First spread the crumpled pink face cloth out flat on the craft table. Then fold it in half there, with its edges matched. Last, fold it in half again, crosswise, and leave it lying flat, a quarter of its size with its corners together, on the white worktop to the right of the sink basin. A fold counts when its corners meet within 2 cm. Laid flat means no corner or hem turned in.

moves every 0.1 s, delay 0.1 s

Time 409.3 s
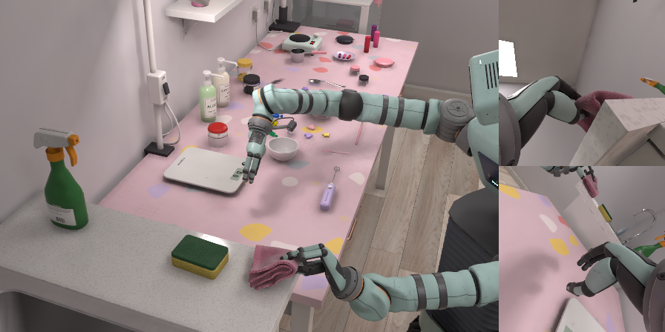C534 R504710550486597482473479406037t512515604i518564605m503564605e576691617 L520681440401497486497600501000t507467603i514454606m505462553e635699453

hold
hold
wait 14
L506501499
L509505498499500499500
L510507498499500498500
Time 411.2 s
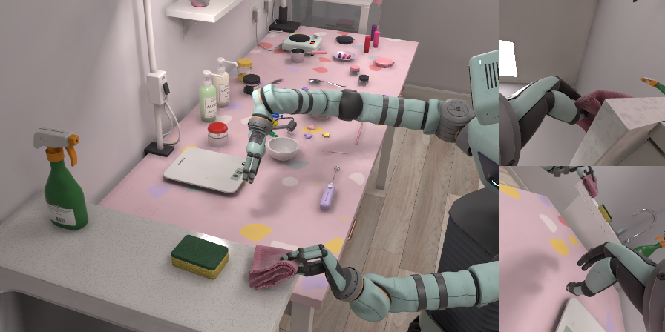C534 R504710550486597482473479406037t512515604i518564605m503564605e576691617 L520682439401497486497600501000t507467603i514454606m505462553e637699451

L510507497499500498500
L509506498499500498500
L508505499499500498500
L506502499
hold
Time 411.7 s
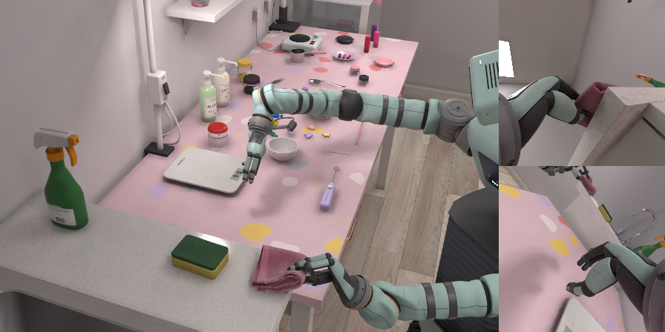C534 R504710550486597482473479406037t512515604i518564605m503564605e576691617 L524687438401501486501600499000t507467603i514454606m505462553e641700446

hold
L502497501498500495500
L501496501496500490500
L502495501496500488500
L501496501496500488500
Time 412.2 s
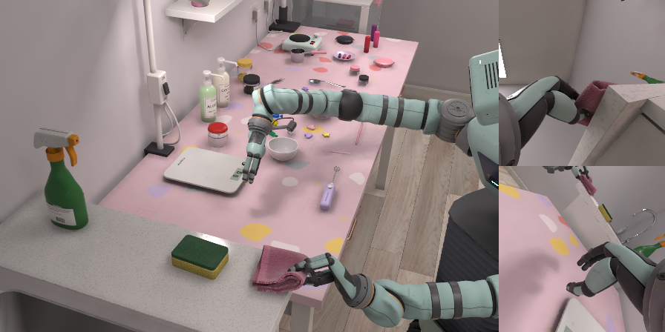C534 R504710550486597482473479406037t512515604i518564605m503564605e576691617 L524687438401508486509600496000t507467603i514454606m505462553e642698445

L499496502496500489500
L498495503496500488500
L496495504496500488500
L495495505496500490500
L493496507497500493500e489492513
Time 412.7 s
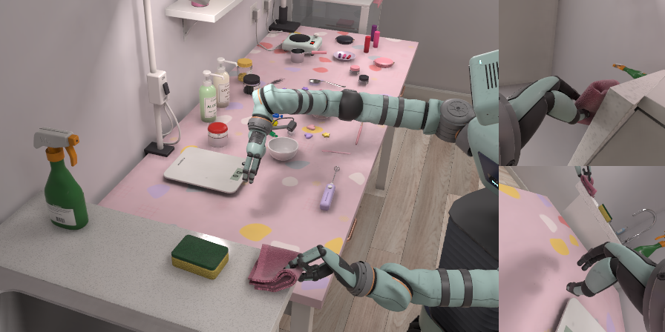C534 R504710550486597482473479406037t512515604i518564605m503564605e576691617 L521686439406529484531594489000t507468603i514454606m505462553e644691443

L491497508498500495500
L491497508
L493498507499500498500
L497498505
hold
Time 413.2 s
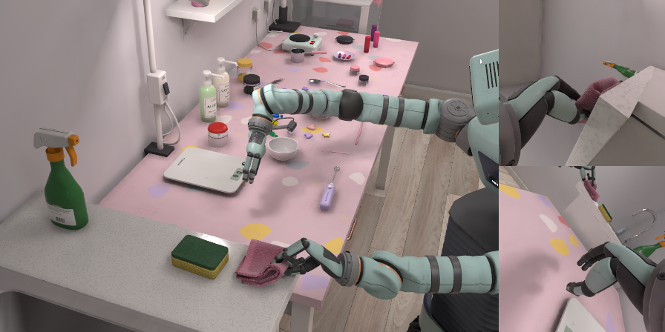C534 R504710550486597482473479406037t512515604i518564605m503564605e576691617 L515686442409537483540591485000t508468603i514454606m505462553e638689450

hold
hold
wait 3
L505498502
hold
hold
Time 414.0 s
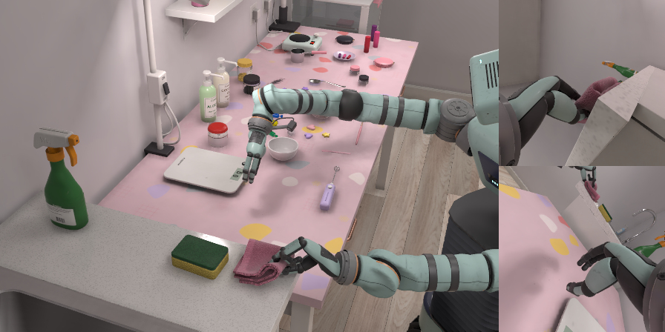C534 R504710550486597482473479406037t512515604i518564605m503564605e576691617 L515686442409537483540591485000t508468604i514454606m505462553e638689450

hold
L505497501502500505500
L506496500504500510500
L506495500504500512500
L506496499504500512500
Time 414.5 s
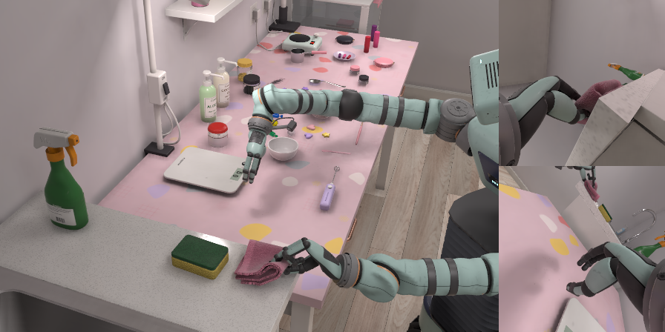C534 R504710550486597482473479406037t512515604i518564605m503564605e576691617 L515685442406529484531594489000t507468603i514454606m505462553e638691450

L507495499505500512500
L508496499505500513500
L508497497504500513500
L508497497504500512500
L510499497504500510500
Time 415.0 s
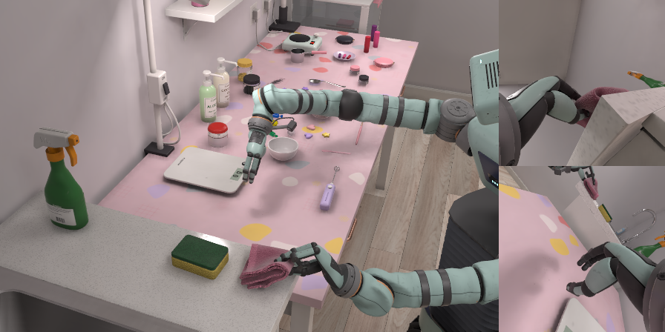C534 R504710550486597482473479406037t512515604i518564605m503564605e576691617 L518683440401505486506600498000t507467603i514454606m505462553e635697453

L511500496503500508500
L511503496
L512506497500500500500
L511507497
L509506498499500498500
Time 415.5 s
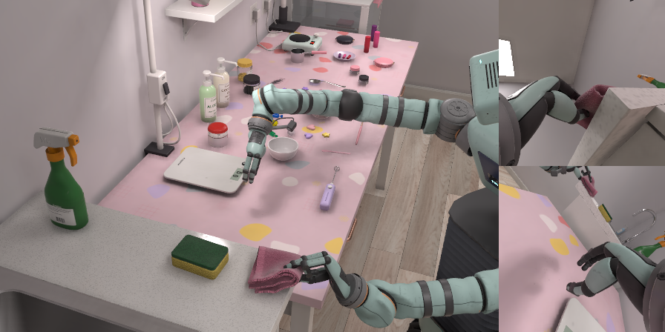C534 R505710550486597482473479406037t512515604i518564605m503564605e576691617 L522685437401500486500600500000t507467603i514454606m505462553e639700449

L507503499
hold
hold
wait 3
L502497500
hold
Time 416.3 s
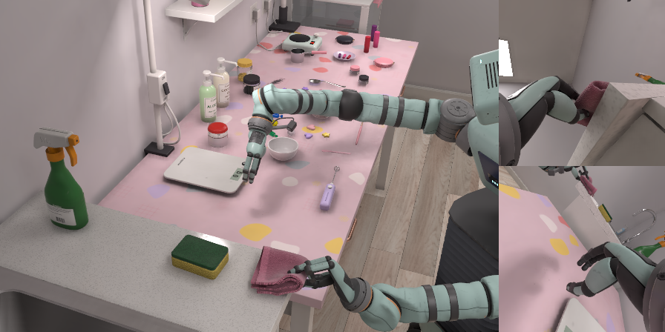C534 R504710550486597482473479406037t512515604i518564605m503564605e576691617 L523687437401501486502600499000t507467603i514454606m505462553e640700447

hold
hold
L502499497501500503500
L502500494502500506500
L502500493502500507500
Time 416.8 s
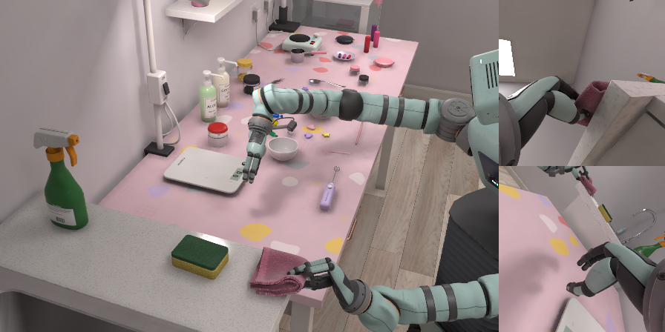C534 R505710550486597482473479406037t512515604i518564605m503564605e576691617 L523687435401499486499600500000t507467603i514454606m505462553e639701449

L503500494502500506500
hold
L504498500
hold
hold
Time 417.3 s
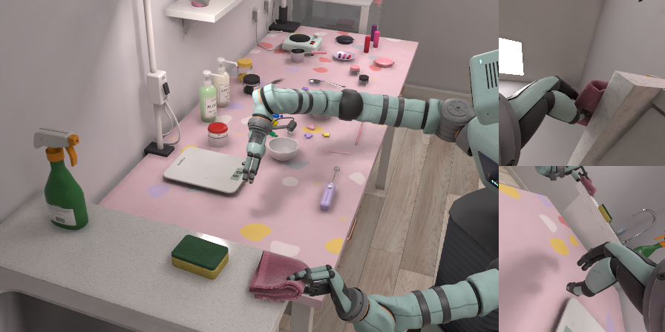C534 R504710550486597482473479406037t512515604i518564605m503564605e576691617 L523687433401493486492600502000t507467603i514454606m505462553e635703454

Lt505493497i502513494
Lt503508501i503502499
Li502503499
Li502504498
Lt503504501
Lt505506501i501505498
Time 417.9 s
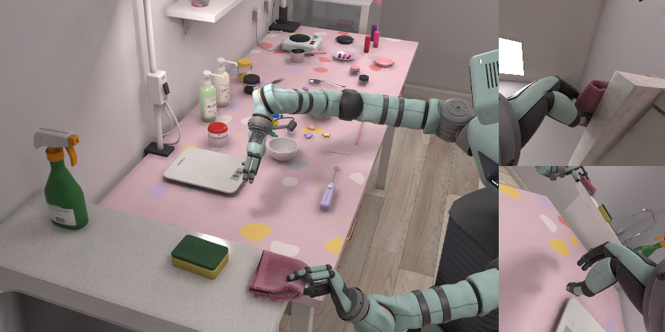C534 R505710550486597482473479406037t512515604i518564605m503564605e576691617 L523687433401492486492600502002t509474604i518456605m505462553e635703454

Lt506507501i500505497
Lt507509501i500505497
Li499505497
Lt506506501i499506496
L503500502t507502501i499507496
Lt507499501
Lt508496501i500507496
Lt508495500
hold
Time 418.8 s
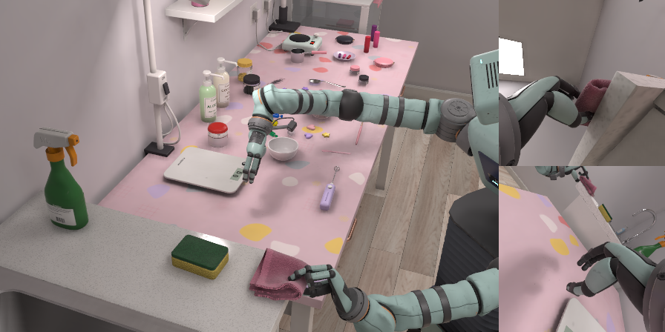C534 R505710550486597482473479406037t512515604i518564605m503564605e576691617 L523687433401492486492600502001t512473604i519456603m505462553e635703454

Lt511498500i498505498
Lt519500500i498509495
Lt519502500
Lt518505499
Lt516508499
Lt512511499i499509495
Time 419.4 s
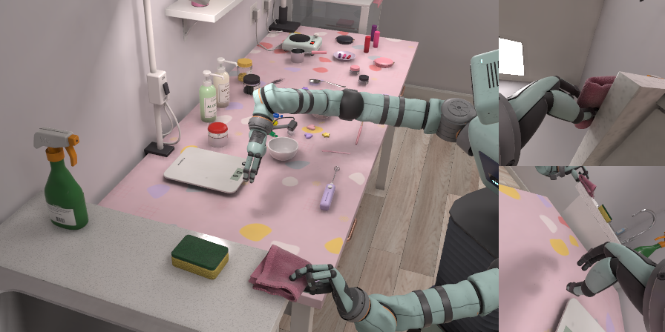C534 R505710550486597482473479406037t512515604i518564605m503564605e576691617 L523686433401492486492600502003t523475605i518457602m505462553e635703454

L501502504500500500500t505513500
L501502504t498515501i498508495
Lt491514501i497508495
Lt487513501i498508495
Lt485512500
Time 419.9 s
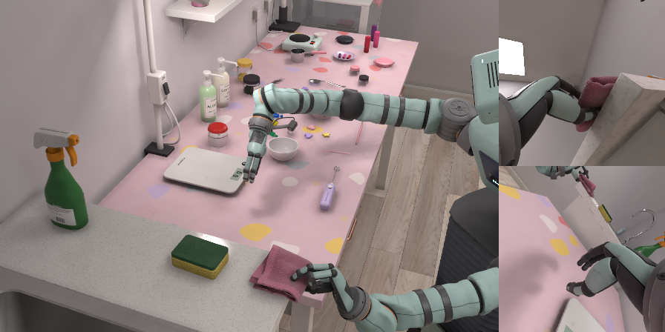C534 R505710551486597482473479406037t512515604i518564605m503564605e576691616 L523686433401492486491600503003t523477604i517459600m505462553e635703454

Lt483509500
L501504500t483506500
Lt486502500
Lt494500500
R501498500 Lt503499501
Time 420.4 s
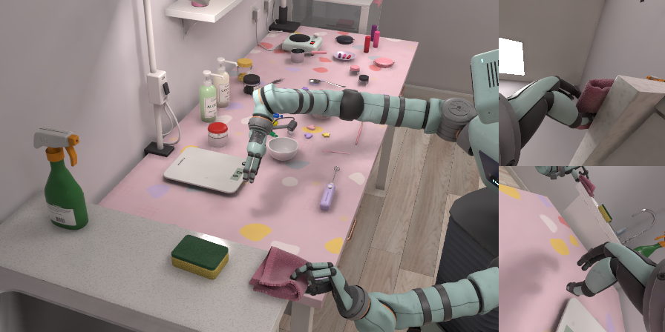C534 R505710550486597482473479406037t512515604i518564605m503564605e576691616 L523686434401492486492600503003t511476604i518460600m505462553e635703454

Lt504498501
Lt508492500i499498502
Lt509488499i499498502
L502500501t508486498i499498502
Lt508487497i500499501
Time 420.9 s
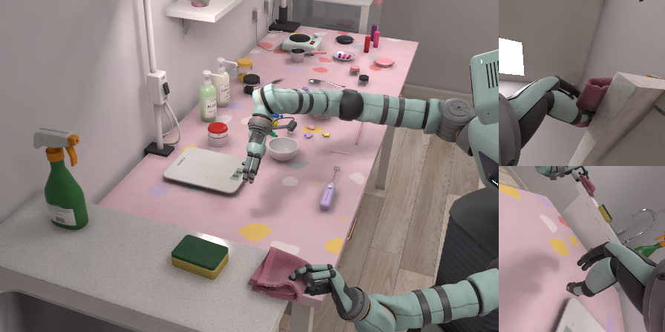C534 R504710550486597482473479406037t512515604i518564605m503564605e576691616 L523687433401492486492600503001t514472605i518454603m505462553e635703454

Lt507488497i499500501
R502498500 Lt507489497
Lt502489497
Lt499490497
hold
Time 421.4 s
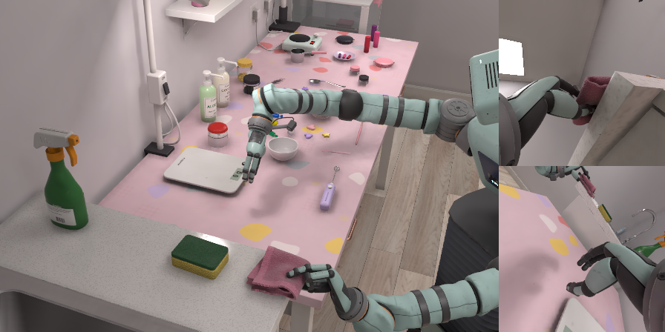C534 R504710550486597482473479406037t512515604i518564605m503564605e576691617 L523687433401492486492600502000t518466605i517447606m505462553e635703455

Lt499491497
Li500505499
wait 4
L505499501
hold
hold
hold
Lt501502499i500494500
Lt501505499i500492500
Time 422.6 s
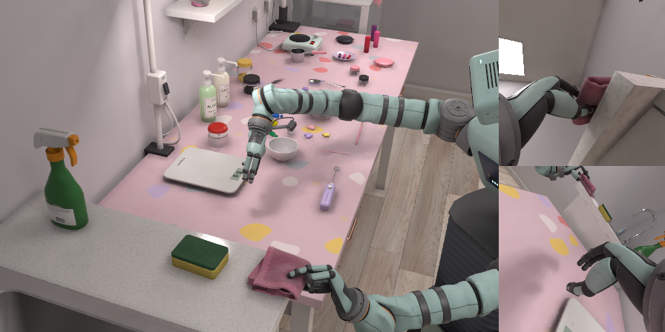C534 R504710550486597482473479406037t512515604i518564605m503564605e576691617 L523687433401492486492600502000t518467605i517447606m505462553e635703454

Lt501506500i500492500
Li500490500
Lt500504501i500490500
Lt501506501i500490500
Lt501508501i500490499
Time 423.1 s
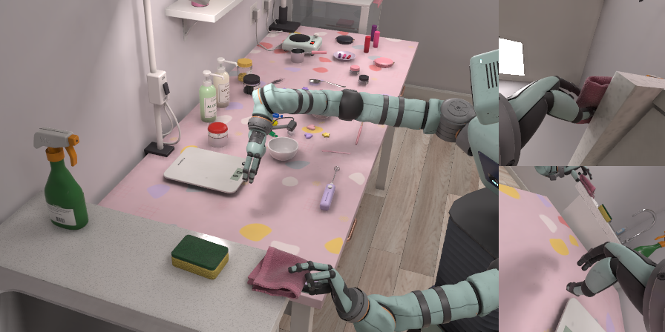C534 R504710550486597482473479406037t512515604i518564605m503564605e576691616 L523687433401492486492600502012t519471605i518430606m505462553e635703454

Lt501509500
Lt501511500
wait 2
Lt501508502
Lt503509502i500505500
Lt507507501i501513500
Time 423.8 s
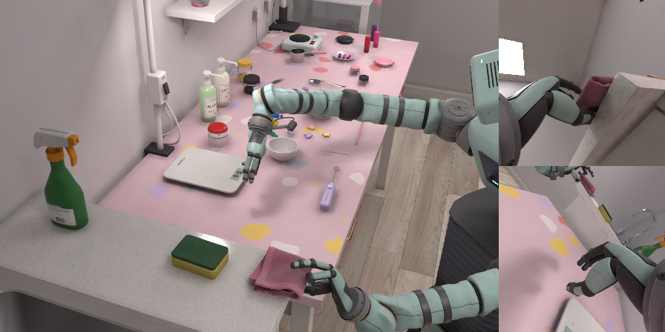C534 R505710550486597482473479406037t512515604i518564605m503564605e576691616 L523687433401492486492600503018t519473604i518424605m505462553e635703454

Lt506501501i500513500
Lt504498501i500511500
Lt502498501i500508500
Lt499500501i500505500
Lt498504501
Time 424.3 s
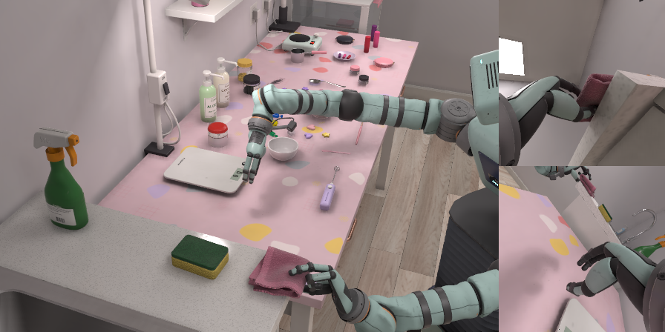C534 R504710550486597482473479406037t512515604i518564605m503564605e576691616 L523687433401492486492600502006t522470604i518440606m505462553e635703454

Lt497508501
Lt498511501
Lt499513501
Lt500513501
Lt501513501
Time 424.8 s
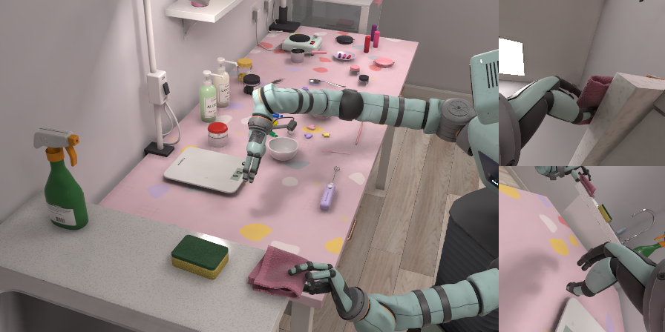C534 R505710550486597482473479406037t512515604i518564605m503564605e576691616 L523686433401492486492600503008t520473604i518442606m505462553e635703454

Lt501511501
Lt503510501i500506500
Lt503504502
Lt501503502
Lt501503502
hold
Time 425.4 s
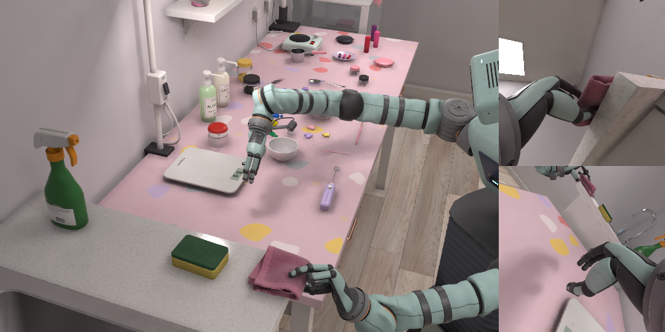C534 R505710550486597482473479406037t512515604i518564605m503564605e576691616 L523687433401492486492600503005t521472605i518447606m505462553e635703454

Lt500506502
Lt500508501
Lt500509500
Lt501510499
hold
Lt501510500
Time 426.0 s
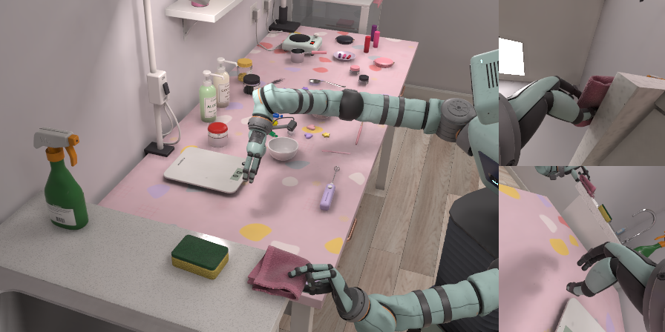C534 R505710550486597482473479406037t512515604i518564605m503564605e576691616 L523687433401492486492600503006t521473603i518448606m505462553e635703454

Lt501510501
Lt501509503
Lt501508503
L503500502497500499500t501507503
L502500502493499498500
L503499503492499497500
L503498502492499497500
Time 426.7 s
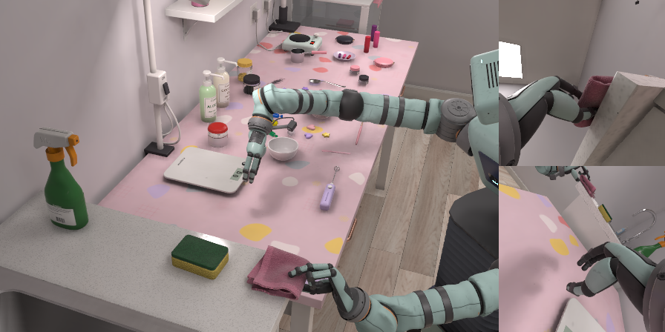C534 R505710550486597482473479406037t512515604i518564605m503564605e576691616 L523687433401493486494600496006t521473605i518448606m505462553e636702452

L503498502491499498500
L503498502491500498500
L503498502492500497500t500506501
L504498501493499498500
L504499501495499499500t499505501
